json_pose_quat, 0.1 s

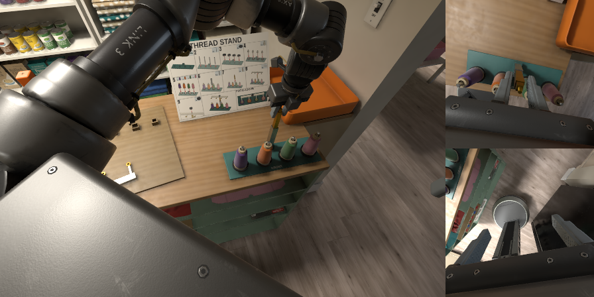R 362 -222 1269, 0 0 -100, 0 -100 0, 110. L 617 114 1057, 15 14 -98, 68 -74 0, 26. Base. Head 29 54. Camera 114 36 1524, 51 29 -81, 49 -87 0
{"right": {"position": [0.362, -0.222, 1.269], "rotation": [0.001, -1.000, 0.000, 0.000], "gripper": 0.110}, "left": {"position": [0.617, 0.114, 1.057], "rotation": [0.039, -0.927, -0.361, -0.097], "gripper": 0.026}, "base": [0.000, 0.000, 0.000], "head": [0.511, 0.947]}

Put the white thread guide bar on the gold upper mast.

{"right": {"rotation": [0.001, -1.000, 0.000, -0.001]}, "left": {"position": [0.616, 0.115, 1.089], "rotation": [0.038, -0.927, -0.361, -0.098]}}
